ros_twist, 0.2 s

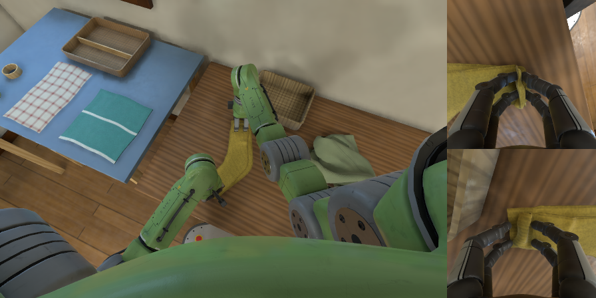R 545 -142 17, -5 0 -100, -99 12 5, 32, tips 18 -24 147, 18 24 147, -18 25 147, -18 -24 147. L 277 14 20, 3 -4 -100, -50 86 -5, 0, tips 18 4 148, 18 -12 147, -18 -8 147, -18 9 148. Base. Head -8 66. Camera 91 -8 804, 40 -6 -91, -14 -99 0

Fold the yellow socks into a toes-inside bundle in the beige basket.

right_twist: {linear: {x: -0.010, y: 0.006, z: 0.000}, angular: {x: 0.00, y: 0.00, z: 0.00}}
right_gripper: {position: 0.021}
right_thumb: {thumb_x: 0.000, thumb_y: 0.010, thumb_z: 0.000}
right_index: {index_x: 0.000, index_y: -0.010, index_z: 0.000}
right_middle: {middle_x: 0.000, middle_y: -0.010, middle_z: 0.000}
right_ring: {ring_x: 0.000, ring_y: 0.010, ring_z: 0.000}
left_twist: {linear: {x: 0.009, y: -0.006, z: 0.026}, angular: {x: 0.05, y: 0.03, z: 0.04}}
left_gripper: {position: 0.000}
left_thumb: {thumb_x: 0.000, thumb_y: 0.000, thumb_z: 0.000}
left_index: {index_x: 0.000, index_y: 0.000, index_z: 0.000}
left_middle: {middle_x: 0.000, middle_y: 0.000, middle_z: 0.000}
left_ring: {ring_x: 0.000, ring_y: 0.000, ring_z: 0.000}
cmd_vel: {linear: {x: 0.000, y: 0.000}, angular: {z: 0.00}}
head: {pan: 0.00, tilt: 0.00}
